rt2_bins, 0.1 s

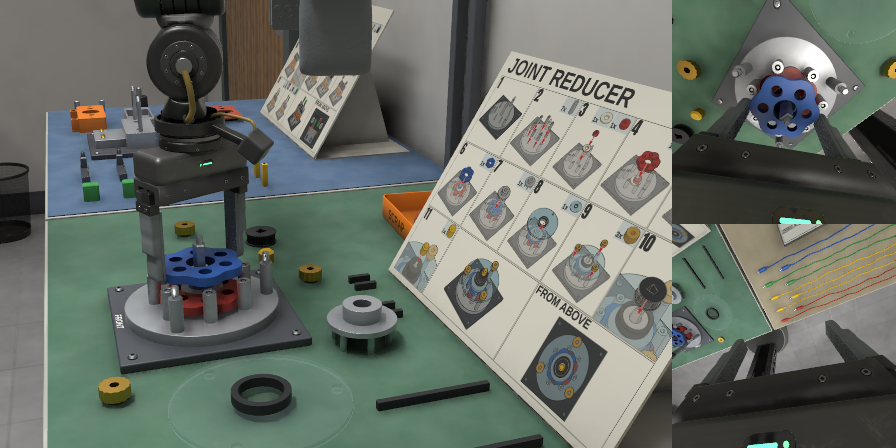R 517 -351 370, 0 0 -100, 0 -100 0, 110. L 456 163 71, 0 0 -100, -81 -59 0, 90. Base. Camera 481 -652 398, 14 93 -34, 99 -15 1

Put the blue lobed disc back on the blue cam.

0 128 128 128 128 128 128 0 128 128 128 128 128 128 70 128 128 128
